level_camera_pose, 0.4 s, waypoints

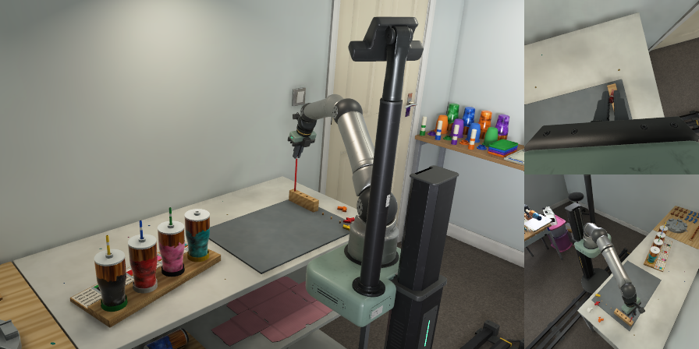R 169 757 2096, -17 94 30, 86 0 51, 7. Base. Camera 986, 1 38 93, 100 -2 0
R542689774483594530586500551007 B500500500

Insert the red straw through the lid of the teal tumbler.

R540672772483594529585499552007
